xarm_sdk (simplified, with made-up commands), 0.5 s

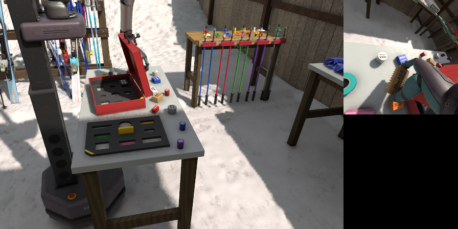R 486 214 865, -8 9 -99, 64 -76 -12, 85, tips 15 -3 125, 24 99 126, 7 96 125, -10 43 56, -22 42 51. Base. Camera 66 -1332 1471, 33 78 -52, 93 -38 3
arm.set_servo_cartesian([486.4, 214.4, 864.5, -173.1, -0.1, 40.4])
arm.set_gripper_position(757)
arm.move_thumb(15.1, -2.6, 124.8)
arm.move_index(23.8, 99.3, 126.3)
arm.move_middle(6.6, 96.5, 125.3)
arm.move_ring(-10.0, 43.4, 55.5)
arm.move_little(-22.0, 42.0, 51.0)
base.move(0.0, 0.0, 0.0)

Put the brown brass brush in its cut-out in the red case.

arm.set_servo_cartesian([449.0, 249.5, 869.0, -173.1, 0.1, 65.2])
arm.set_gripper_position(622)
arm.move_thumb(15.7, 24.1, 125.4)
arm.move_index(22.7, 88.7, 128.2)
arm.move_middle(6.4, 81.5, 124.3)
arm.move_ring(-10.1, 43.7, 55.3)
arm.move_little(-21.6, 41.9, 50.9)
base.move(-0.2, -0.1, 0.0)
